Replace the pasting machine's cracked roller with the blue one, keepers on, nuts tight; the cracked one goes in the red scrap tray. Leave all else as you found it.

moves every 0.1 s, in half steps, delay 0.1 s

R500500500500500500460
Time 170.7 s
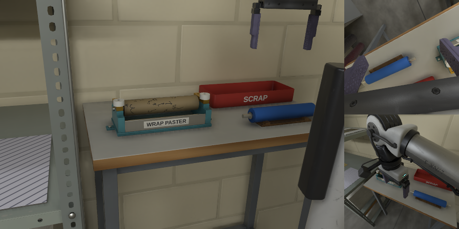C521 R564526425501600500400501498110e648501427

R491504511500518500460
R477512529499546502460
R463520547499574502500e481482503
R453526561500594500460e465502531
R448530567500604500466e454516548
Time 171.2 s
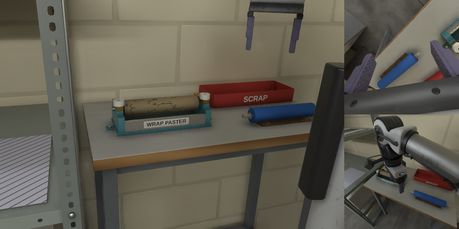C521 R558529432500600499407501536077e646498427

R445532570500608500500e451522549
R446530568501608503500e451520545
R446530568501608503500e451520540
R448530569500608500500e450510531
R447530571500608500500e448510531
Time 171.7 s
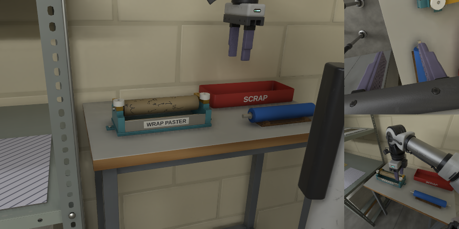C521 R545537450500600499476501597050e633502438

R445528570500608500500e446514532
R446530568500608500500e445516529
R446532568500608500500e445518527
R446530568500608500500e444520526
R450528564499598502500e447510519
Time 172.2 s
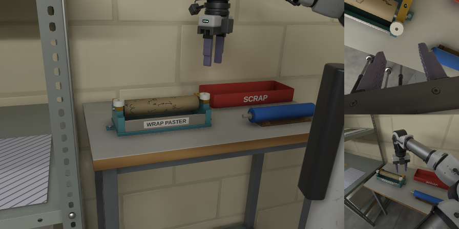C521 R531545468501600499567500574050e619506446

R457526556502584501500e453500509
R471516538502558501500
hold
R497500503500506500500
R500500500500500500500
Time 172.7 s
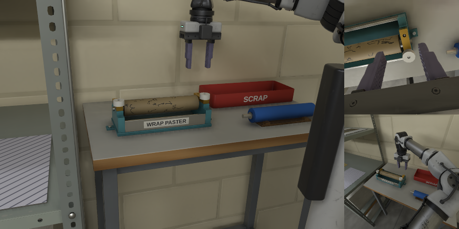C521 R524549478500600500595500531050e609507449

R500500500
R504508491500524500500e510516506
R509522478500560500500e519518506
R514532471500588500500e528512501
R516534468498598499500e528516501
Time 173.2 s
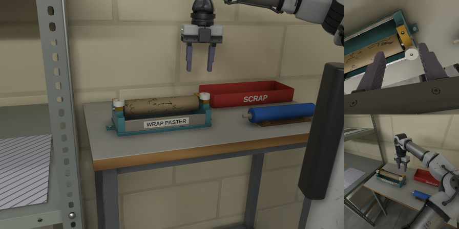C521 R525552475500600500600500503050e610509450

R515536465497598501500e527510498
R514538467497598501500e525518502
R514538471498586499500e520520504
R508540480498564499500e514516504
R505538489500538500500e511508500
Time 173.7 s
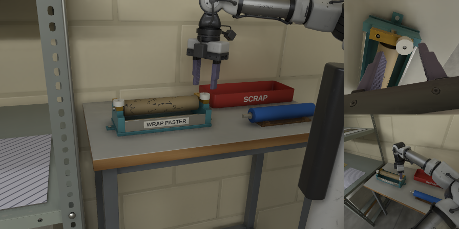C521 R529563467500600500568500426050e618513450

R502530494500516500460
R501518498498504499460
R500506500500500500460
R500500500500498500460
R500498500500498500470
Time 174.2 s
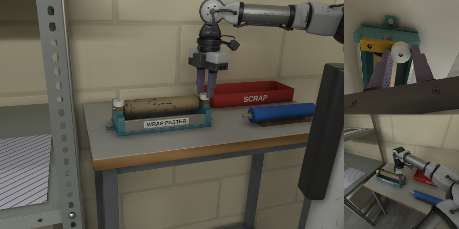C521 R529567467500600501562501422026e619514450

hold
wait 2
R502498501500456500500
R502498501500410500500
R502498501502388501500
R501498503502388501500
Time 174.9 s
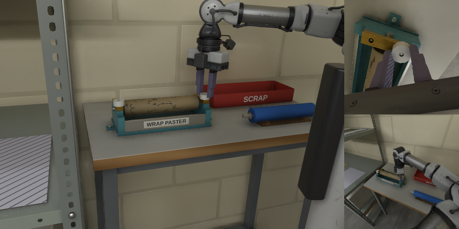C521 R529567467500600500583500444026e618517451

R501498503504388502500
R501498503504388502500
R501498503504388502500e501534509
R501498503504388502500
R501498503503388503500e504502500
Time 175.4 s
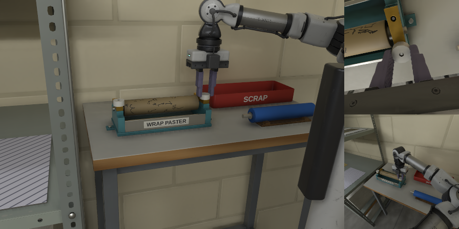C521 R529568467501600499587500548026e617526454

R501498503501390503500
R501498503502390501500
R501498503502388501500e503498499
R501498503504388502500e504486495
R501498503504388502500
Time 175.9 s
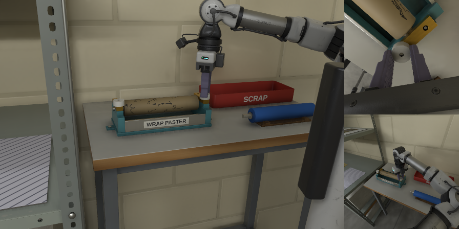C521 R529568467500600499507501600026e618525454

R501498503504388502500e499508502
R499498502504388502500e503490497
R500498500504388502500
R502498501504388502500
R502498501504388502500e503492497
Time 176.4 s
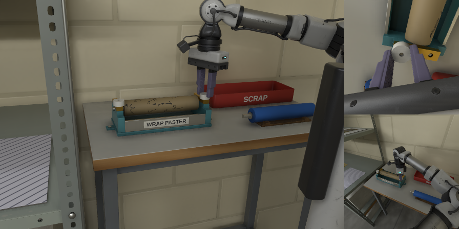C521 R529567467500600499426501567026e618525454

R502498501504388502500
R502498501504388502500
R502498501502388501500e503498499
R502498501502388501500e504484495
R502498501504388502500
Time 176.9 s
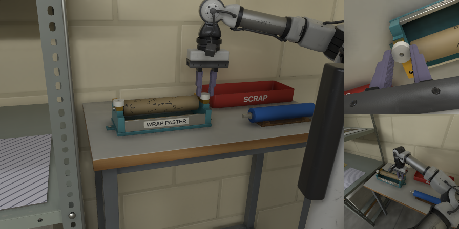C521 R529567467501600499407500464026e617525454

R502498501504388502500
R502498501502396501511
R502498501502434501500
R504498502502474501500
hold
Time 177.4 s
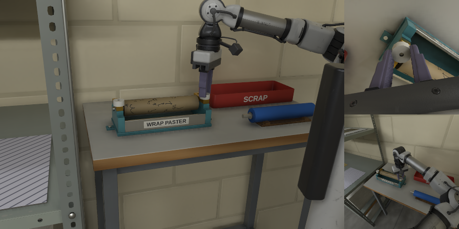C521 R529567467500600500459500409026e617529455

hold
hold
R498500499500508500500
R498498499498544499500
R500498500498584499500
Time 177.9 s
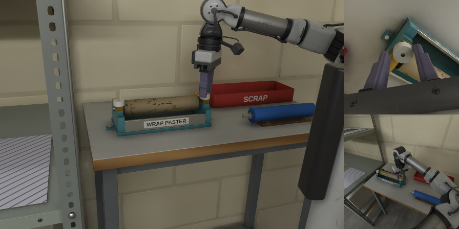C521 R529567467500600500459500409037e618528455

R500498500498604499500
R500498500498608499500
R500498500498610499500
R500500500498610499500
R501502498498610499500
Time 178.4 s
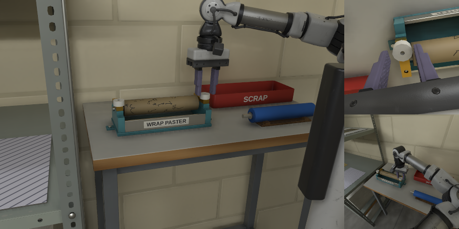C521 R529567467500600500402500482037e618521453

R498500499497610501500
R500500500497610501500
R500500500500610500500
R501500498498608499500e502490496
R500500500498608499500e500498500
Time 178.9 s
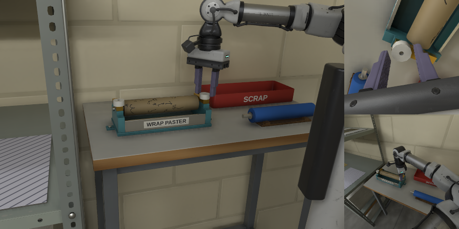C521 R529567467500600500424500565037e618515450

R499502502498610499500e501496498
R500500500498610499500e500500500
R501498498498610499500
R500500500498610499500e502502501
R500500500500610500500e501508503
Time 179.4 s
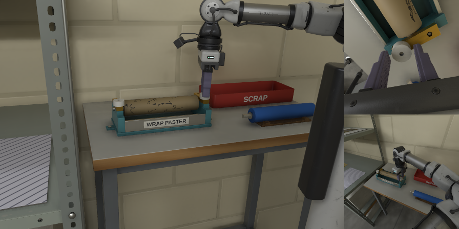C521 R529567467500600500521500598037e618514450

R500502500500610500500
R500500500498610499500e500500500
R500498500498610499500e500500500
R499500502498608499500e499506502
R500500500498608499500e500500500
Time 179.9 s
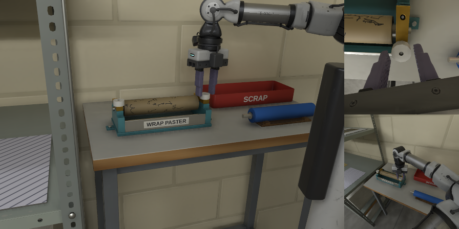C521 R529567467500600500589500546037e619514450

R498502499498610499500e501494498
R500502500498610499500e502502501
R500502500498610499500e502504501
R500502500498610499500e501498498
R500500500498610499500e500500500
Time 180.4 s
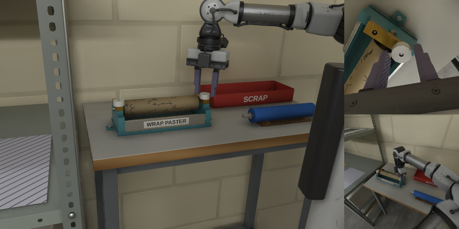C521 R529567467500600500588500452037e619514450

R500500500498602499500e500500500
R500502500500566500500
R500502500500526500500
hold
R500500500500500500463
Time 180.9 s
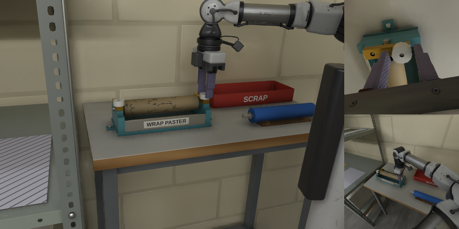C521 R529567467500600500537500407037e619513450

hold
hold
hold
hold
hold
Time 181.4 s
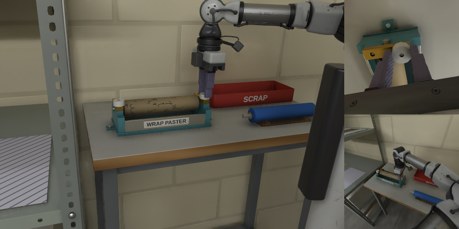C521 R529567467500600500537500407026e619513450

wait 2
R500500500500456500500
R500498500502412501500
R500498500502392501500
R500498500502392501500
R502498501504390502500
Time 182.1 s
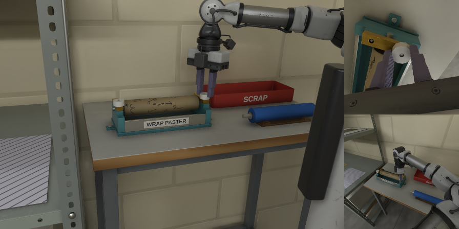C521 R529567467500600499582499443026e618517451

R502498501504390502500e500534511
R502498501504390502500
R502498501504390502500
R502498501504390502500
R502498501502390501500e505498498
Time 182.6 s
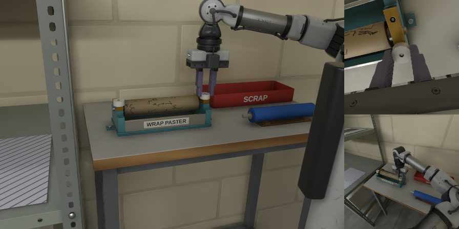C521 R529567467500600500589500546026e617526454

R502498501502390501500
R502498501502390501500
R502498501502390501500e503492497
R502498501502392501500
R502498501502392501500
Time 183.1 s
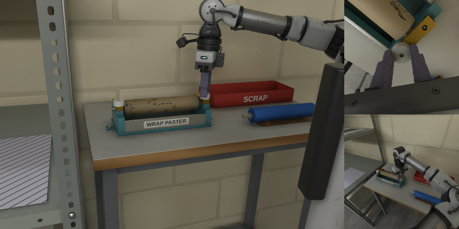C521 R529567467500600499521500598026e617526454

R502498501502390501500e503496499
R502498501504390502500e504482495
R504498502504390502500
R503498503504390502500e502506501
R501498503504390502500e503492497
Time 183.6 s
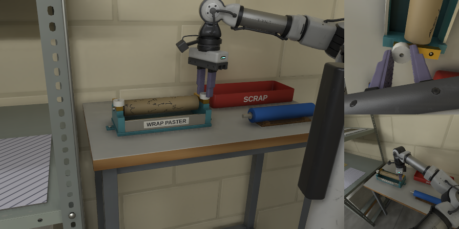C521 R529567467500600499424501564026e617526454

R501498503504390502500
R501498503504390502500
R501498503504392502500e505496498
R501498503504392502500e509486495
R501498503503390503500
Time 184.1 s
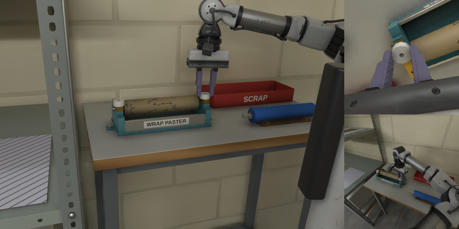C521 R529567467501600499404501473026e617525454

R501498503504390502500
R501498503504390502500
R501498503504398502511
R501498503502434501500
R501498503502474501500
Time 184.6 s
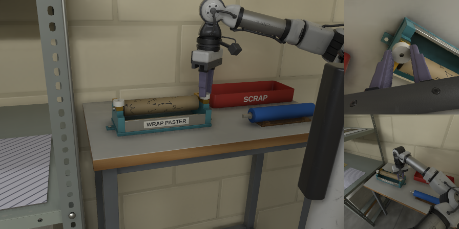C521 R529567467500600500456500410026e617529455

hold
hold
hold
R500500500500508500500
R500500500498544499500
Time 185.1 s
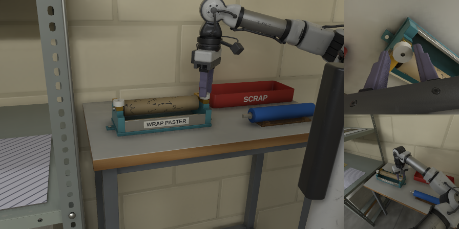C521 R529567467500600500459500409037e617530455

R500498500497584501500
R500498500497604501500
R500498500498608499500
R498498499498610499500
R500500500498610499500
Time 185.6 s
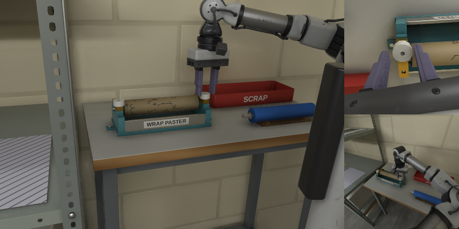C521 R529567467500600500407500463037e618525454

R501500498498610499500
R501500498498610499500
R498500499498610499500
R500500500498610499500
R500500500500610500500
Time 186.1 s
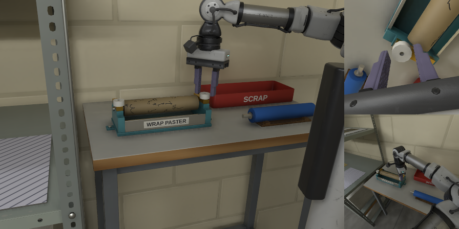C521 R529566467500600500424500565037e618516451

R500500500500608500500e504490495
R500500500498608499500e503498499
R500502500497610501500e501496498
R500500500498610499500e502502501
R500500500498610499500
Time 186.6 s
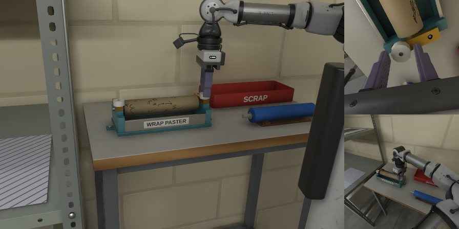C521 R529567467500600500502500600037e618514450

R500500500498610499500e500502500
R500498500500610500500e502504501
R500500500498608499500
R500502500498610499500e502502501
R500502500498610499500e502502501
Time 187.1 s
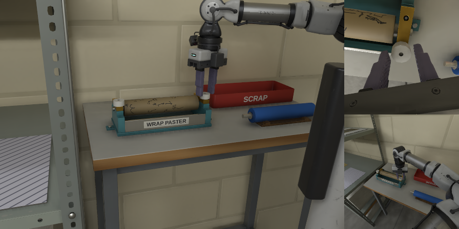C521 R529566467500600500584500555037e618513450

R500504500498610499500e501508503
R500500500498610499500e499504502
R500502500498602499500
R500500500500566500500
hold
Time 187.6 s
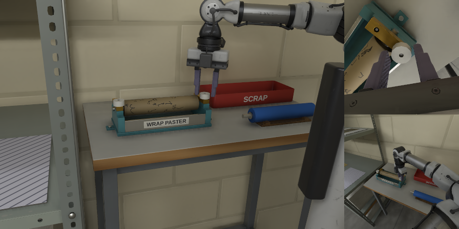C521 R529567467500600500592500462037e619513450

R500500500500504500500
R500500500500500500463
R500500500
hold
hold
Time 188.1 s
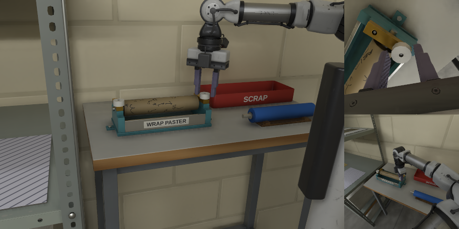C521 R529567467500600500592500460037e619513450

hold
hold
R500500500501492498500
R500500500501456498500
R500500500500416500500
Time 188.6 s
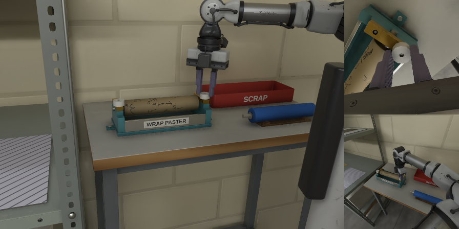C521 R529567467500600500596500472026e618514450

R502500501500396500500
R502498501502392501500
R502498501502390501500e500536511
R502498501504390502500
R502498501504390502500
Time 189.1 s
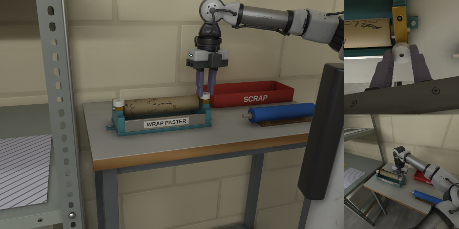C521 R529567467500600499584500554026e618520452

R502498501504390502500
R502498501502390501500
R502498501502390501500e503496499
R502498501502390501500
R504498502504392502500
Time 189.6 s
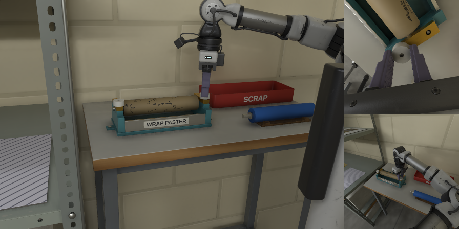C521 R529567467500600499492501600026e618525454

R504498502504390500500e503492497
R504498502504390500500
R503498503504390500500e500500500
R501498503504390502500e503498499
R501498503504392502500e504486495
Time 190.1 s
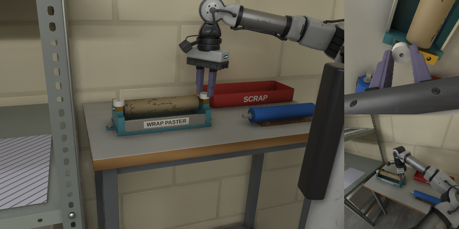C521 R529567467500600499417501556026e617526454

R501498503504392502500
R503498503504390502500e502506501
R501498503504390502500e505494498
R501498503504390502500
R501498503504390502500e504510502
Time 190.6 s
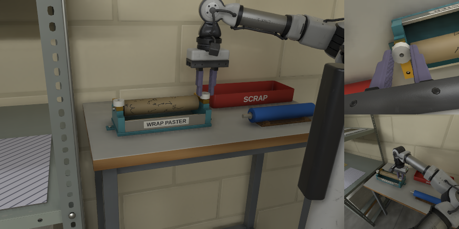C521 R529567467501600499411500454026e617525454

R501498503504390502500
R501498503504398502500
R501498503502434501500
hold
hold
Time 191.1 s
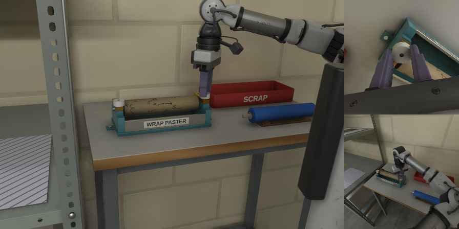C521 R529567467500600500461500408026e617529455

hold
R501498503502500501511
hold
hold
hold
hold
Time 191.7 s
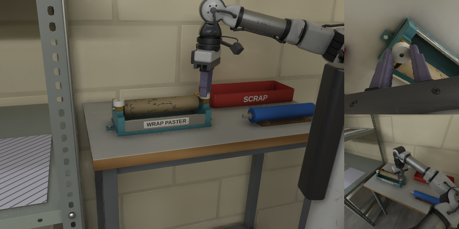C521 R529567467500600500461500408037e617529455

hold
R498500499500524500500
R500500500498566499500
R500498500497598501500
R500498500498608499500
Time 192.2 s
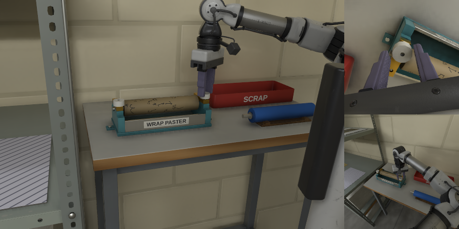C521 R529567467500600500435500424037e617528455

R501498498498610499500
R500498500498610499500
R500500500497610501500
R500502500498610499500
R498500499498610499500
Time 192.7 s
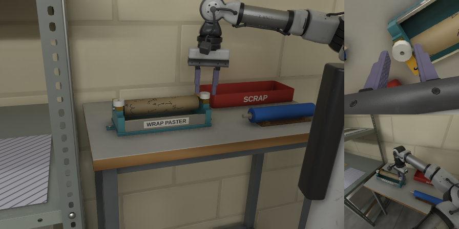C521 R529566467500600500402500521037e618519452

R501500498498608499500
R500500500500608500500
R500500500500610500500e502486494
R500500500498610499500e501496498
R500500500497610501500e502504501
